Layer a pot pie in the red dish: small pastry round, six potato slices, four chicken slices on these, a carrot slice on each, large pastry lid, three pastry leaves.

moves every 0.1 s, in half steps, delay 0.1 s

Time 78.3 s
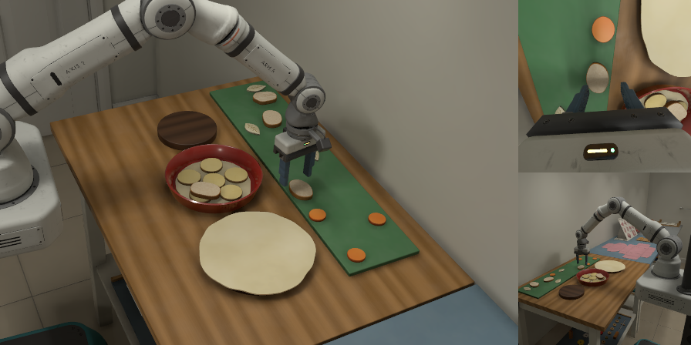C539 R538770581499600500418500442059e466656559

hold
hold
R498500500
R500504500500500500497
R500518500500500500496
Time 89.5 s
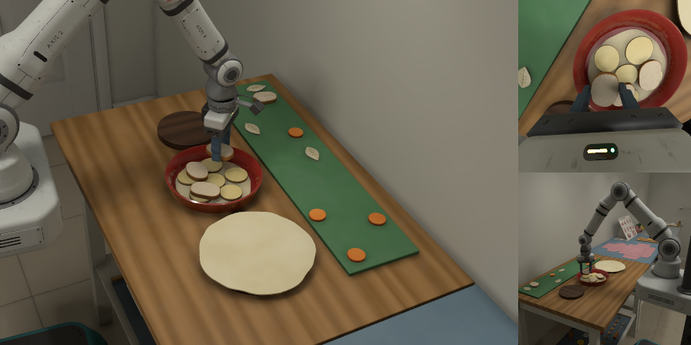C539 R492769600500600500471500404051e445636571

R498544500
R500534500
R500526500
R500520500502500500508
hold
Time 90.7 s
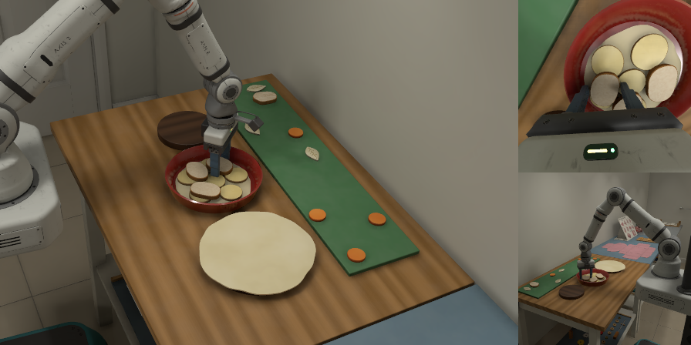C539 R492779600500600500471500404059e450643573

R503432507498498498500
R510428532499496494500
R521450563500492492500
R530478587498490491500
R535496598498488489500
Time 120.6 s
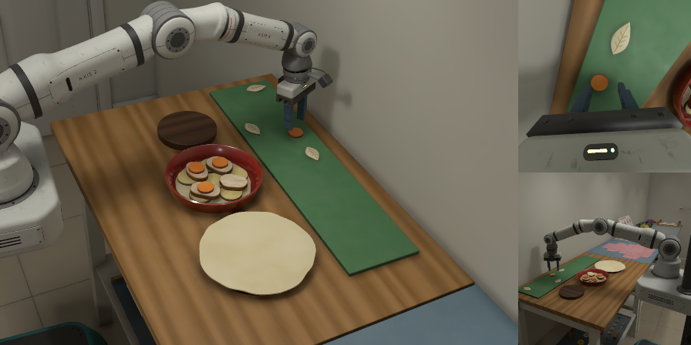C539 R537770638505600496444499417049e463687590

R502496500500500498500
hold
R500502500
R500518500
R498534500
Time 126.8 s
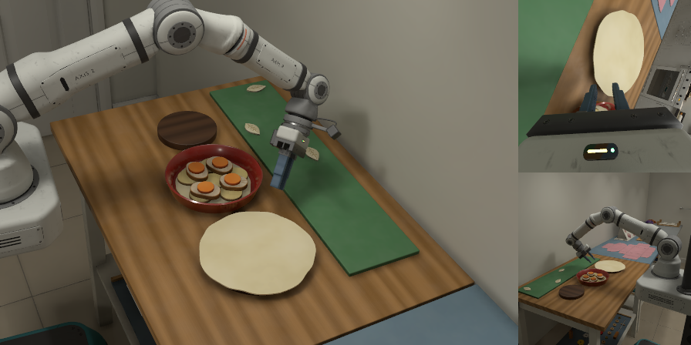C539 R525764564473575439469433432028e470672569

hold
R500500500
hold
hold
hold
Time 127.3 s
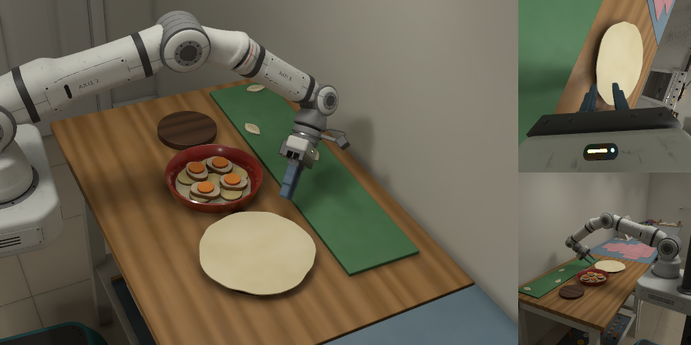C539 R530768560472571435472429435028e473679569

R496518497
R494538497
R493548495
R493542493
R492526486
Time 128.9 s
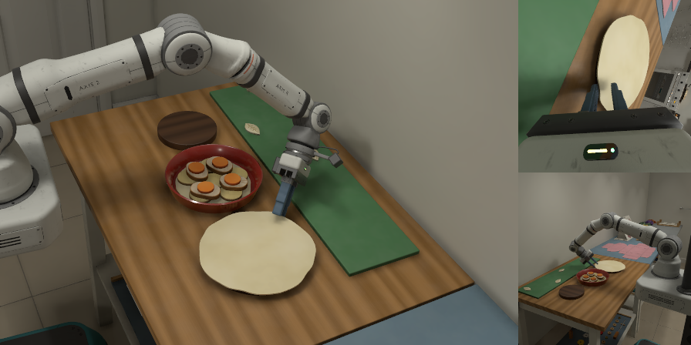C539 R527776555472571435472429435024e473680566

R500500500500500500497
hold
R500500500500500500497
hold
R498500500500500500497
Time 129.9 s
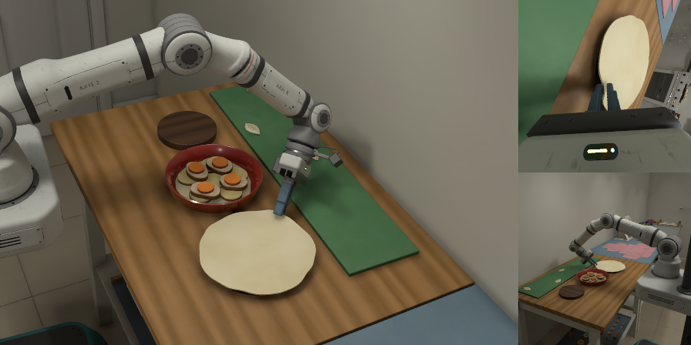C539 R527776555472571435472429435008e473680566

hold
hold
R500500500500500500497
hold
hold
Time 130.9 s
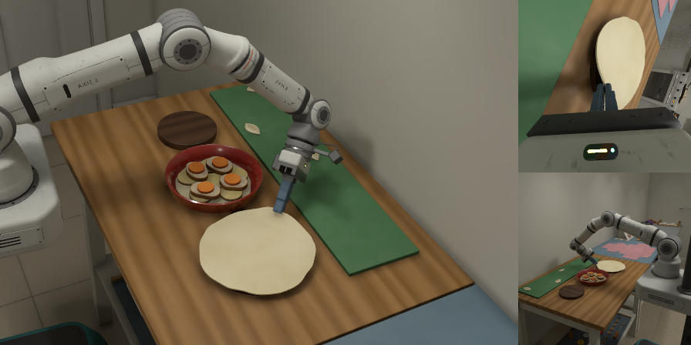C539 R526772553472571435472429435003e473677566

R490446478
R487434471
R486426465500498500500
R485420461502498498500
R484416456502498498500
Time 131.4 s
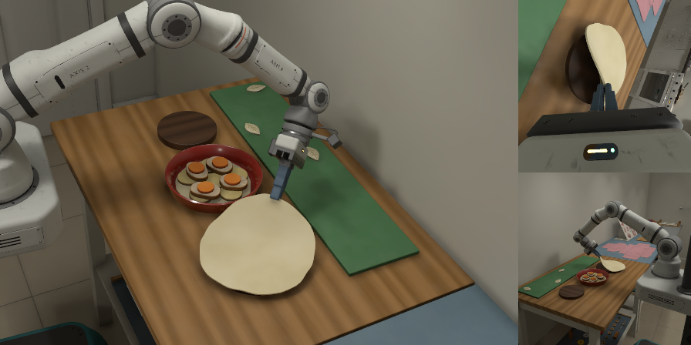C539 R523756546473571435473430434003e469662561

R483414452502498500500
R481414450502498500500
R479412447504496499500
R478410445504496499500
R474412452504494499500
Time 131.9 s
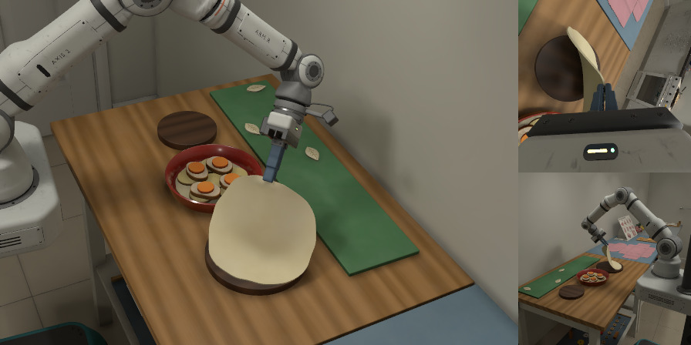C539 R518733533476574437474433431003e458642552

R474418463504492499500
R471428480506490499500
R468438496506486499500
R464450516508482500500
R463460536508480500500
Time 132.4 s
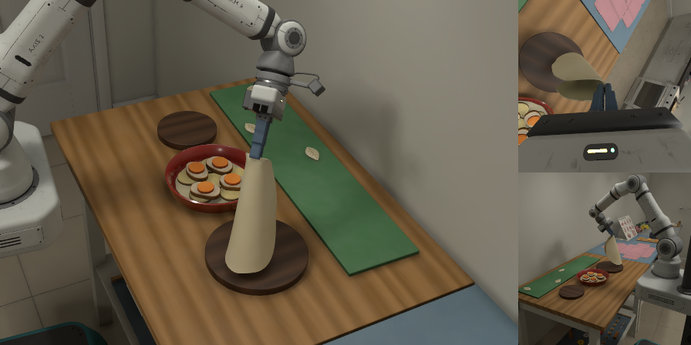C539 R510714527484578439480437425003e443625545

R461472554508478500500
R460484570510476500500
R459492580512476500500
R460498582510476500500
R466500575508478500500
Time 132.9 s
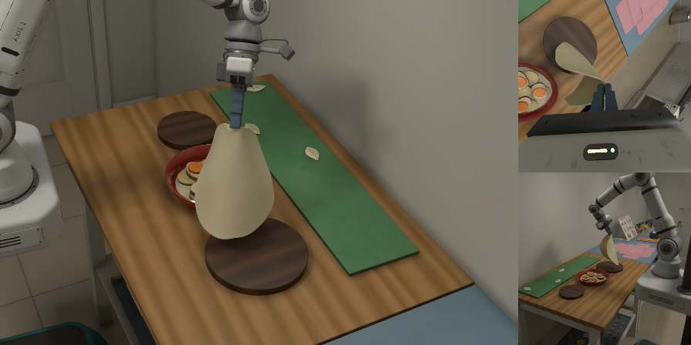C539 R500709541495582444495443418003e427616548

R471502566508482500500
R476500552508486500500
R482500541506488499500
R487500528504492501500
R490500519502494500500
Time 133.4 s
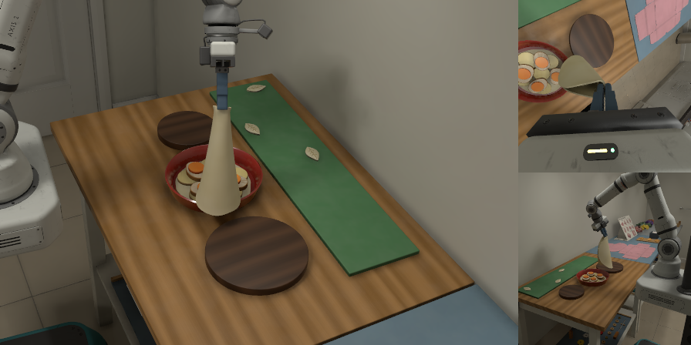C539 R493709558505586449508449414003e419613551

R496498509
hold
hold
hold
hold
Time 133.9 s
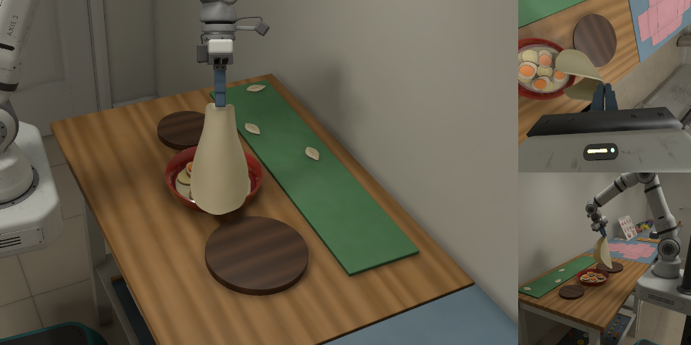C539 R492710560506586450510450414003e418613551

R500528502512500502500
R499558506522500504500
R497570516522500504500
R494566529518500501500
R494562544514500501500
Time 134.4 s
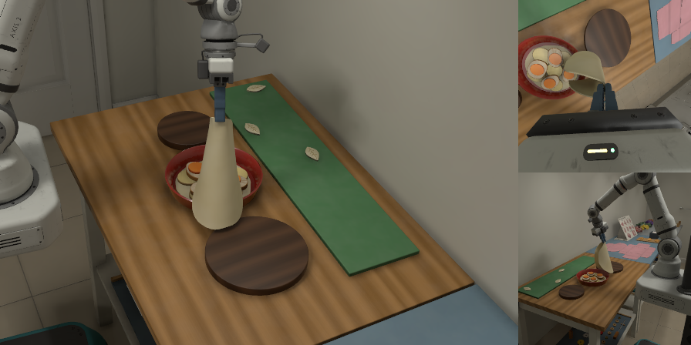C539 R492721562504592462511461408003e421614551

R493558550510500500500
R494554552506500501500
R492552551506500501500
R493554550
R493554548
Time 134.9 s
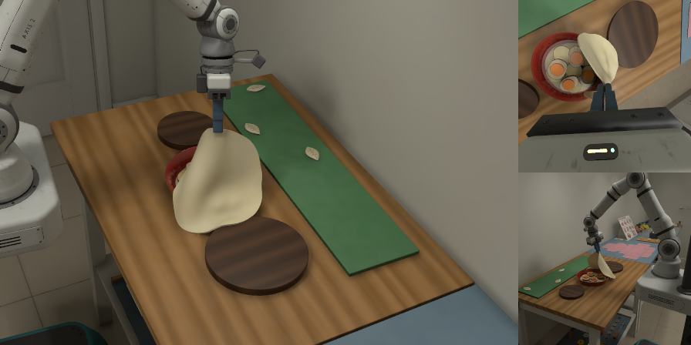C539 R490736576504595468511468406003e428619558

R493552550
R493552550496498499500
R493550550490498498500
R493548550486500497500
R492544551482500497500
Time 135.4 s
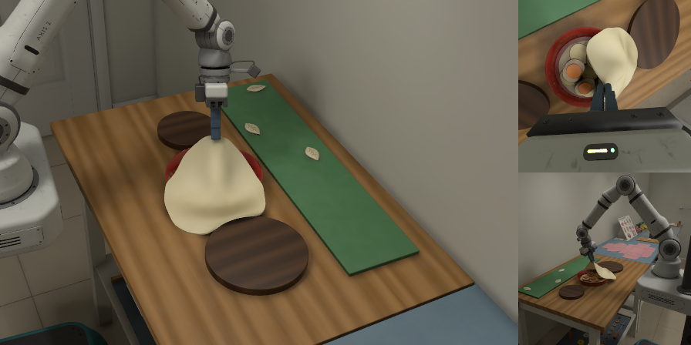C539 R489750589504593464511463408003e435628570

R493540548478500496500
R494534542476500496500
R495528536478500498500
R496524532478500498500
R496522532476500496500
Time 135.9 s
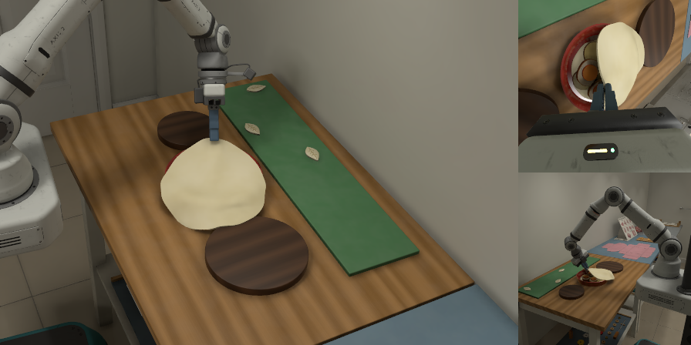C539 R488759599506585448510447416003e439642586

R496522532474500495500
R494522531472500497500
R496520532472500497500
R496520532472498495500
R494518531474498495500
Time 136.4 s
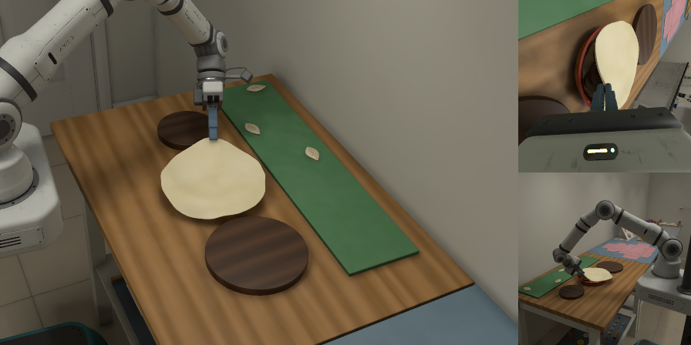C539 R487766609509568427508427432003e440658600

R495516528476500498500
R497510518486500499500
R499504504494500499500
hold
hold
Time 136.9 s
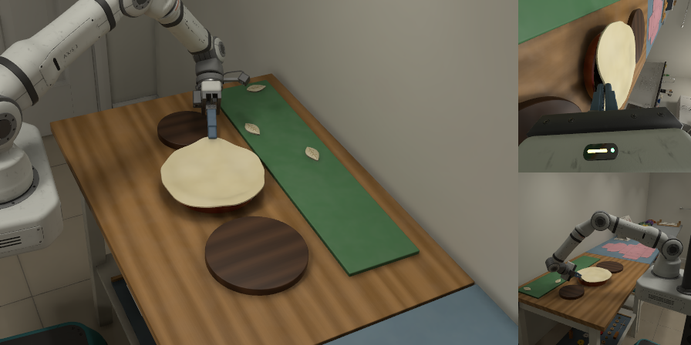C539 R486768614510557419507418443003e440672608

hold
hold
R500500500500500500510
hold
hold
hold
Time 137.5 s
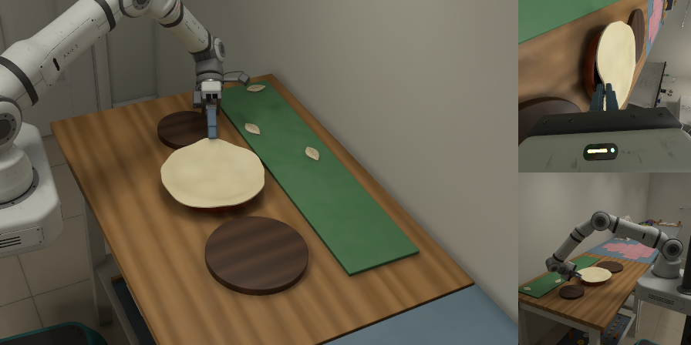C539 R486769613510557419507418443009e440672608

hold
hold
R499498516
R496498534
R495490540
R495474536502500500529
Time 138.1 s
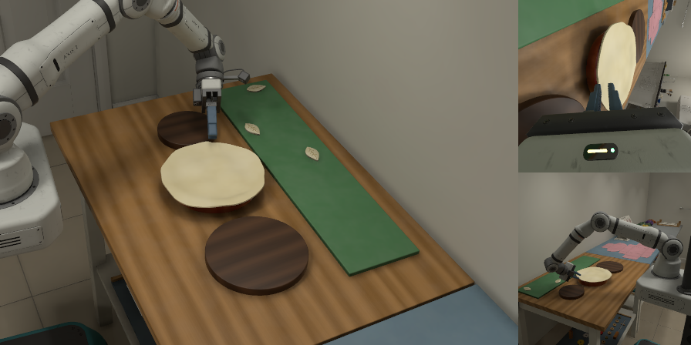C539 R486768617510557419507418443013e439674609

R500446533504500501500
R505426538508496500500
R518448554519490497500
R527486572529486497500
R534512582533484498500
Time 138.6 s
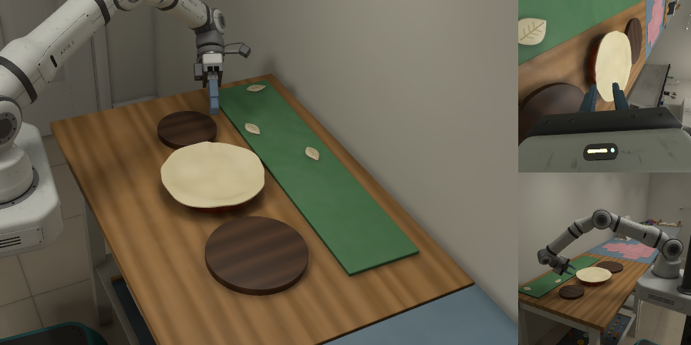C539 R487756628513563424508422437033e435669609

R536520582535484498500
R534522582535484498500
R536522582535484496500
R533522584535484496500
R533522584537484499500
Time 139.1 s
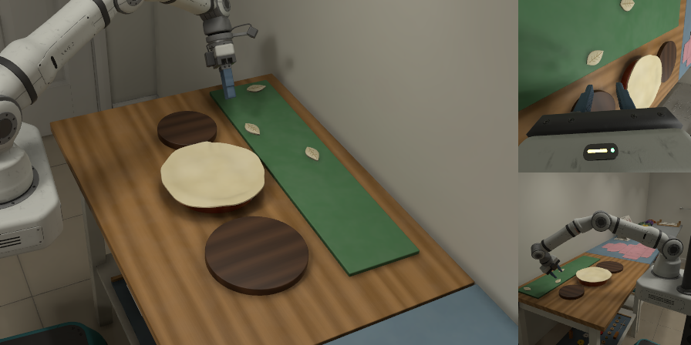C539 R496760650524582449517444419042e435672611

R533520584537482499500
R535520584537482497500
R533520584535484496500
R533520584535484496500
R533518584537484497500
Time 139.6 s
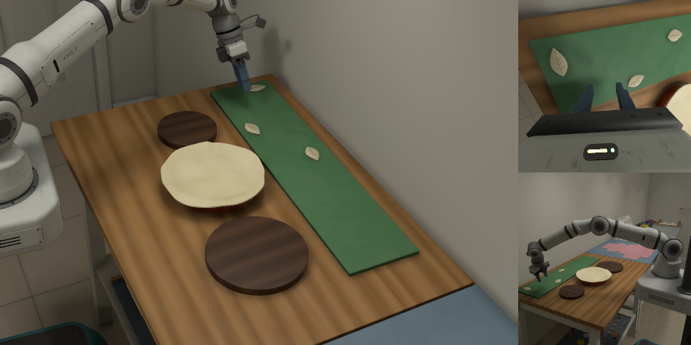C539 R505765672532593481529472409042e437678612

R532516581537484499500
R527516572531486498500
R523514559525488499500
R514508535516492499500
hold
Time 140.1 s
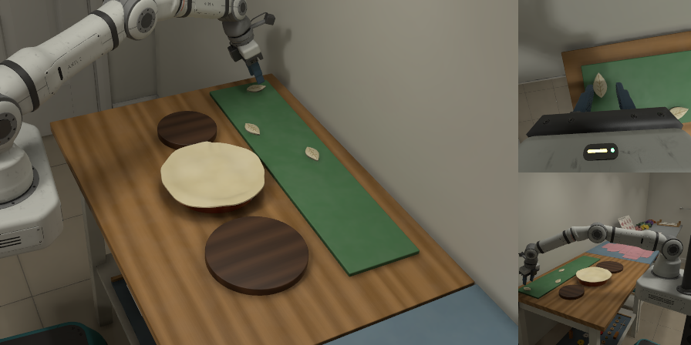C539 R512769690534593510540495408042e441689612

hold
hold
R500518500
R498536500
R498546500
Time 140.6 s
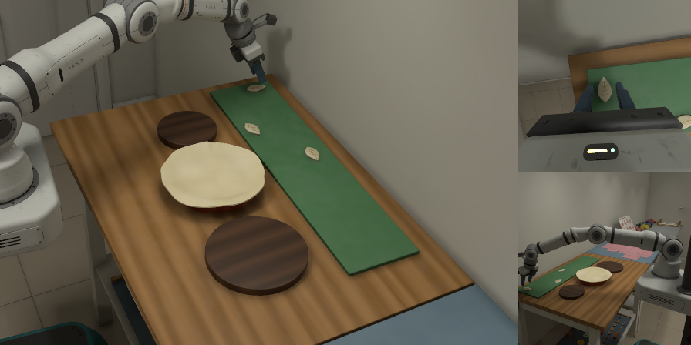C539 R513771693534593516542500409042e441690612

R498542502
R498526500
hold
hold
R500502500500498500487
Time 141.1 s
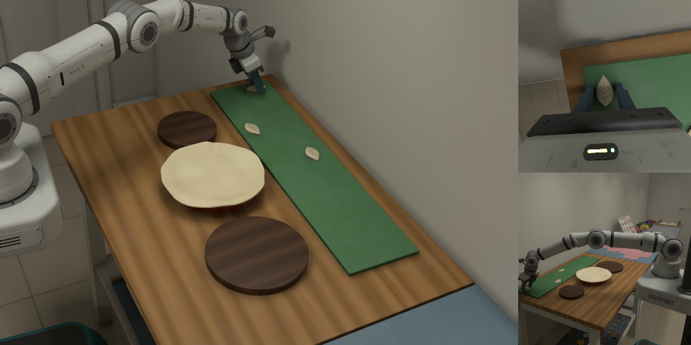C539 R513779694534593516542500409042e441696613

hold
hold
hold
hold
hold
R500470498
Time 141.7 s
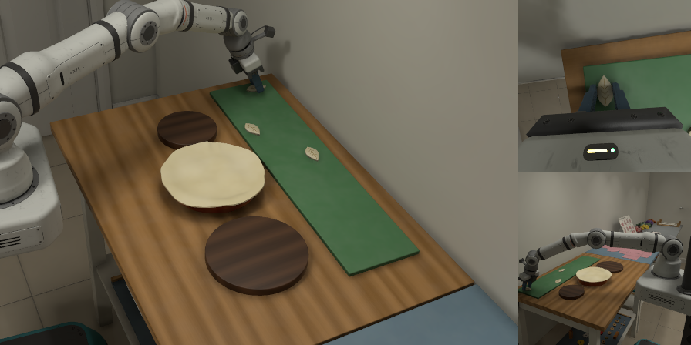C539 R513779694534593517543500410029e441695613

R501438494498502500500
R498416477500506500500
R495424452500508500500
R494450422500514500500
R491482399500518500500
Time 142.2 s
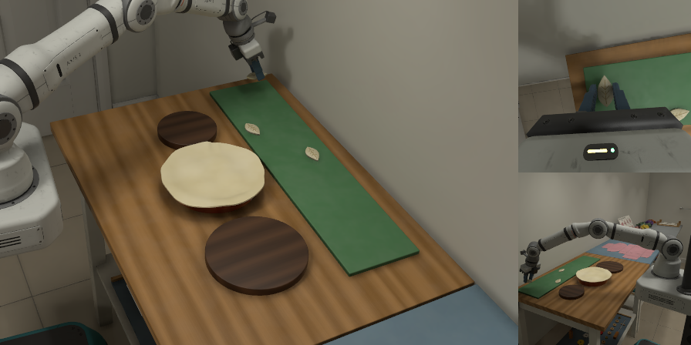C539 R513767690534593516541500409029e440679610

R488498390500520500500
R489500386500520502500
R489500386498520502500
R491500386498522500500
R490500388498522500500
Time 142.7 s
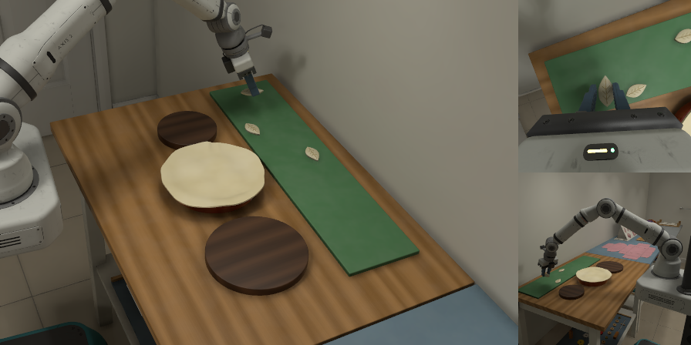C539 R510762663536593510525501403029e439655598

R488500388500522502500
R488502388500520502500
R491500386498520500500
R491500386498520500500
R488500388500522500500
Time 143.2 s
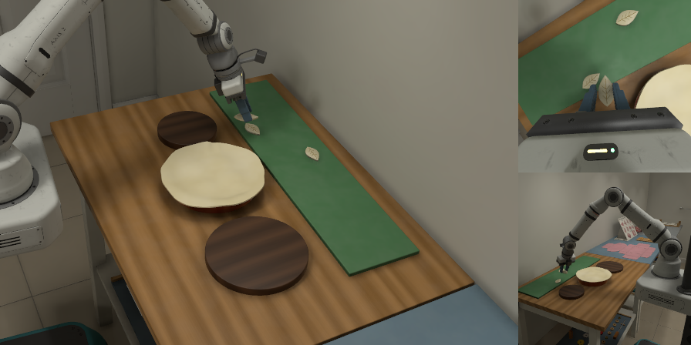C539 R507763630538593502504500400029e439641586

R488500388500522500500
R490500388500520500500
R490500388498520502500
R490500390498520502500
R489500404500518500500
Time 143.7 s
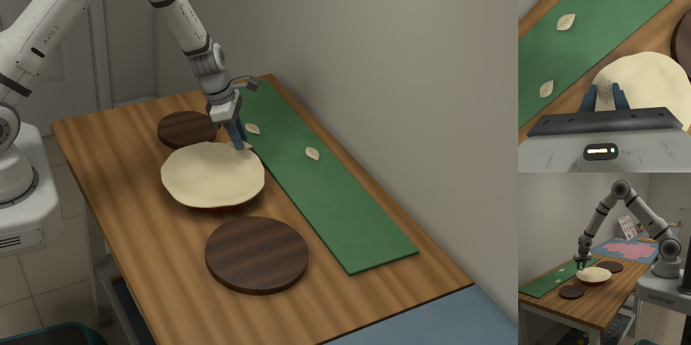C539 R504763600537593495485500401029e440633573

R492500425500514500500
R496500458498508500500
R499500486
hold
R500500500
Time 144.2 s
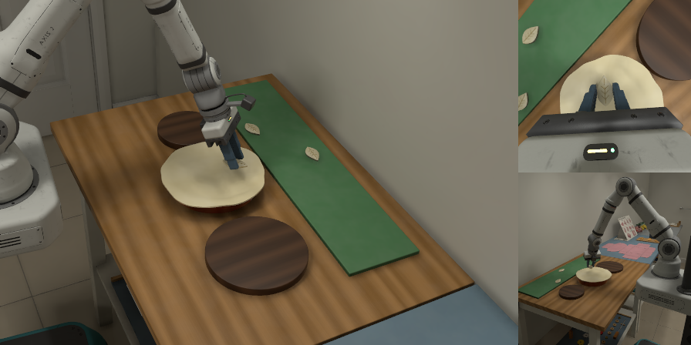C539 R502763584536593491475500403029e440630566

R500504500
R500524500
R500544500
R500546500
R500532500502500500507
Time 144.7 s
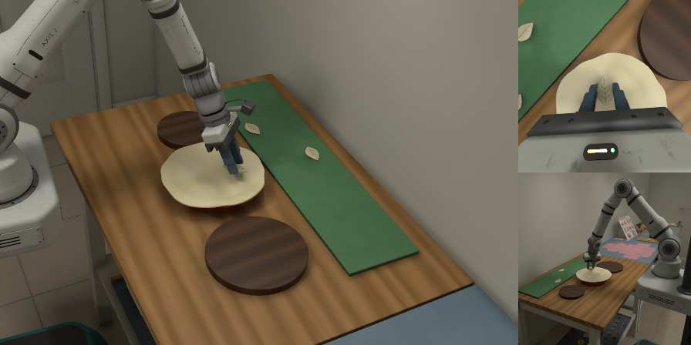C539 R502768584536593490475500403029e443633567

R498514500
hold
hold
hold
hold
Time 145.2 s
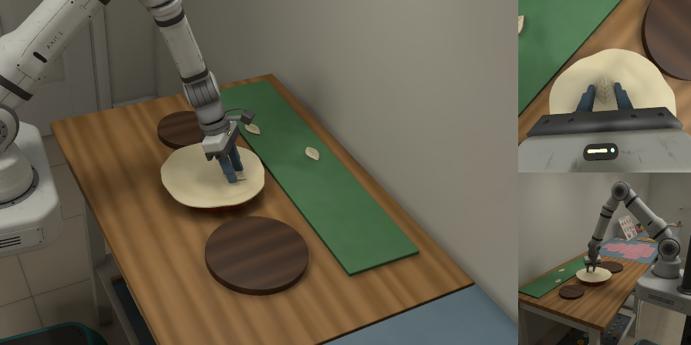C539 R502772584536593491475500403036e446635569

R502466502
R502436509500504500504
R505440538503512505500
R509470569506522511500
R513498592509528516500
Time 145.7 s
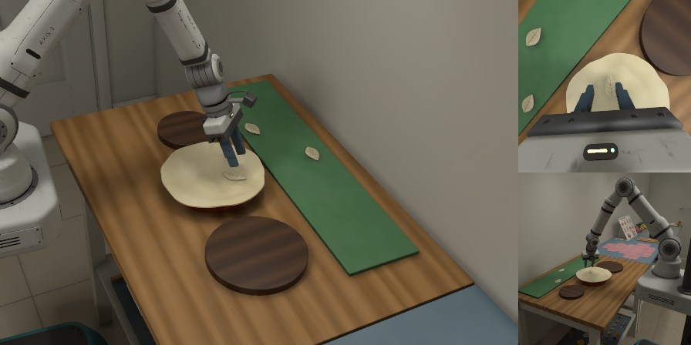C539 R503762589534594490469501405040e440630567

R512512600511530518500
R510518600511530516500
R512520600509530516500
R512520600509530516500
R512520600511530516500
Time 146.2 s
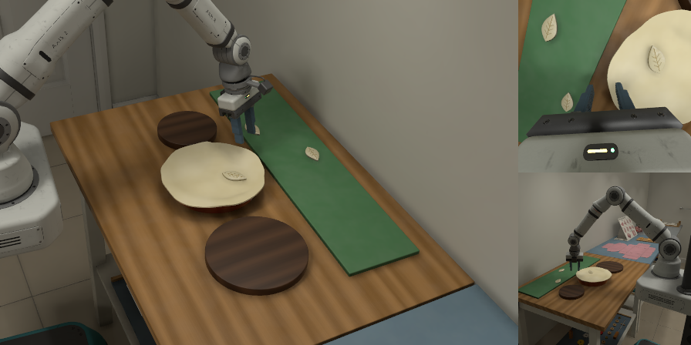C539 R507766615516598492444502417040e445641579

R514518598512530514500
R513518596512528514500
R511516583510524512500
R508512565508520510500
R506506536
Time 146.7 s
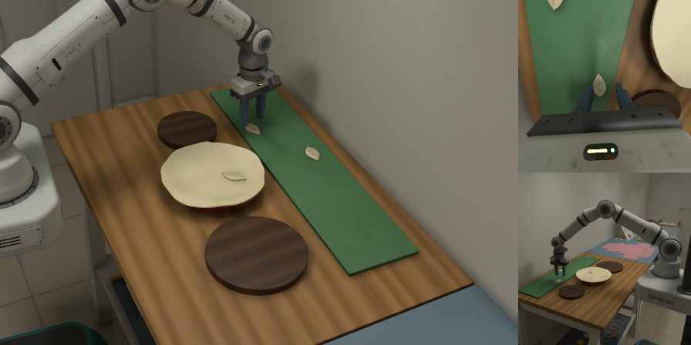C539 R510770640502600499425500434040e450659590

R502502511502504502500
R500498500
hold
R498502500
R500518498
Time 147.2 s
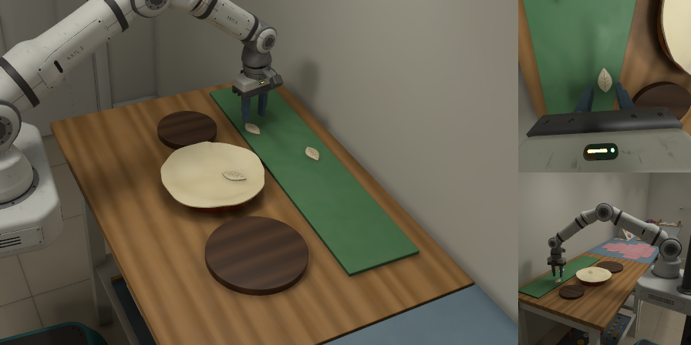C539 R510771643500600500423500436040e452663592

R500536498
R500544498
R498540500
R498524500
R500508500
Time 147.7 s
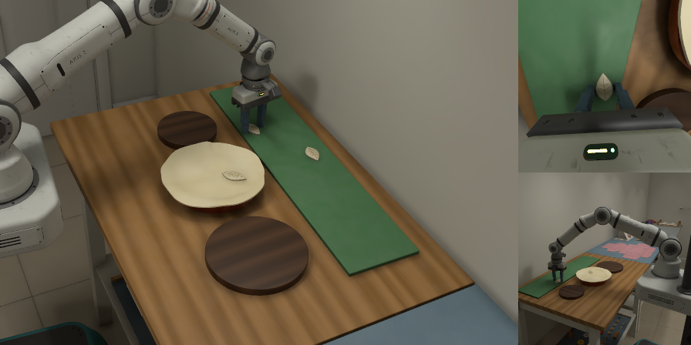C539 R510780642500600500423500436040e453668593

hold
R500500500500502500489
hold
hold
hold
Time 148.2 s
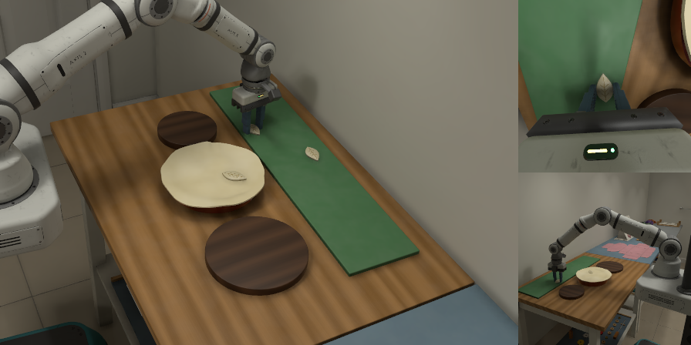C539 R510780643500600500422500437030e453668593

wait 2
R500468500
R499436496
R488416477500506498500
R474426454500512500500
R462454430500520500500
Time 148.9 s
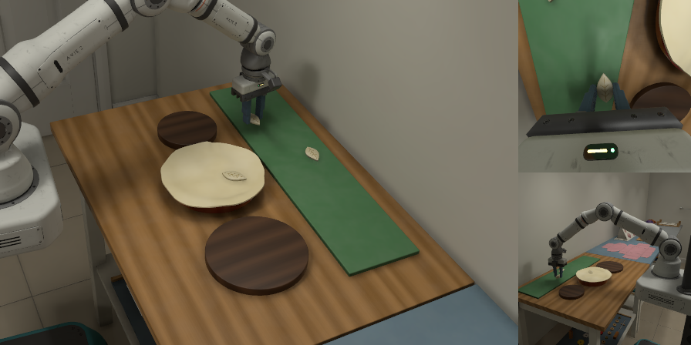C539 R510771642500600500422500437030e451660590

R451484412500526500500
R445498402500528500500
R443500400500528502500
R445502400500528502500
R447502403498528500500
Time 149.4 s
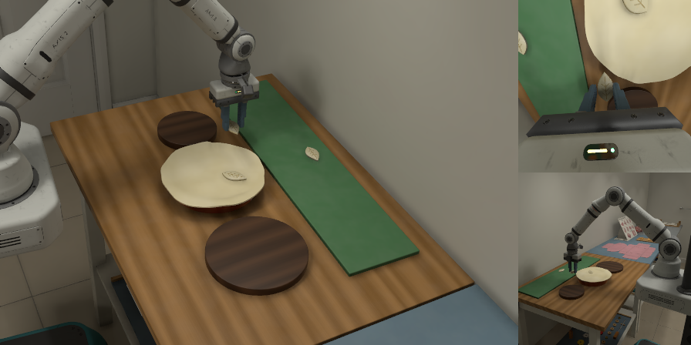C539 R498764621501600501411501455030e444640578

R453500416498524500500
R462500434500518502500
R479500461500510502500
hold
hold
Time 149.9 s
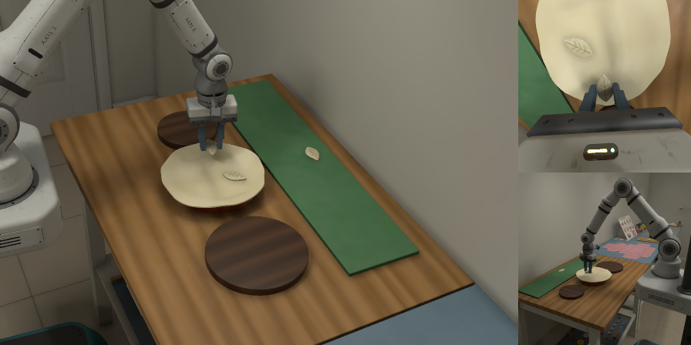C539 R486764599500600501403500475030e440631569

hold
R502524500
R502546502
R502548502
R500532500500500500507
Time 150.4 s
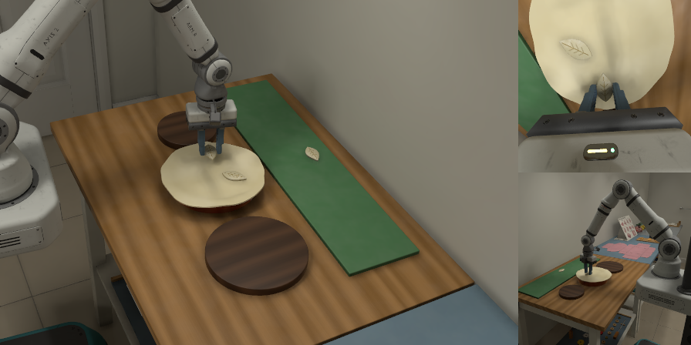C539 R486767599500600500403500475030e443634571

R498514498
hold
hold
hold
hold
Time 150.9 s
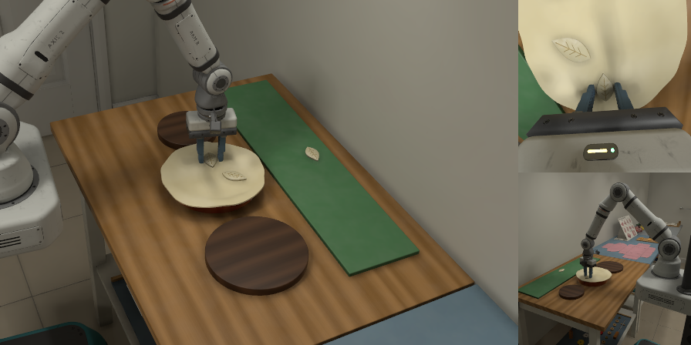C539 R486773599500600500403500475037e445637572

R504464503
R513432505500500500503
R544438514500496498500
R579472525500492500500
R602502533500490502500
